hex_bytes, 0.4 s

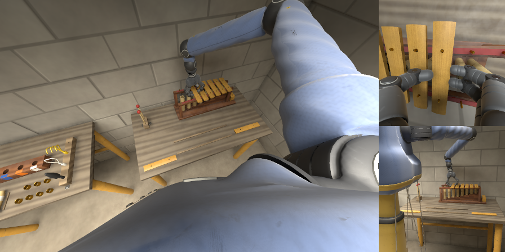R 46 731 755, 16 99 6, -93 17 -34, 32, tips 0 -29 159, 15 26 160, -15 26 160. Base. Head -16 58. Camera 930, 0 85 52, 100 0 0

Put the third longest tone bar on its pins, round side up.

7FB80781F800800800C4480073E84D80087A82180087A821800800800800800
